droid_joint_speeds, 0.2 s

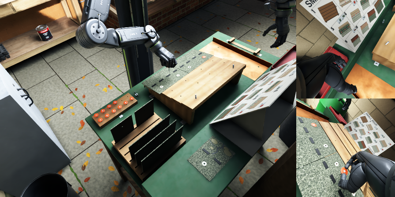R joints 50 50 -114 127 -15 -68 91, 337 -123 944, 14 -3 -99, 93 35 12, 8, tips 15 25 90, 15 52 92, 5 38 55, -8 35 49, -18 34 45. L joints 55 33 -46 57 62 -74 -8, 616 280 1036, -34 0 -94, -88 34 32, 60, tips 12 -3 105, 18 -75 105, 3 -76 105, -10 -76 102, -23 -76 91. Torso joints 925. Base. Camera 892 -677 1625, -53 38 -76, 65 75 -8

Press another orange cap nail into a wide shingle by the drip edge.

[0.26, -0.52, -0.05, -0.24, 0.25, 0.21, -0.42, 1.00, 0.000, 0.000, 0.000, 0.000, 0.000, 0.000, 0.000, 0.000, 0.000, 0.000, 0.000, 0.000, 0.000, 0.000, 0.000, -0.01, 0.00, 0.00, 0.00, 0.00, 0.01, 0.00, 0.26, 0.000, 0.000, 0.000, 0.000, 0.000, 0.000, 0.000, 0.000, 0.000, 0.000, 0.000, 0.000, 0.000, 0.000, 0.000, 0.004, 0.000, 0.000, 0.00]
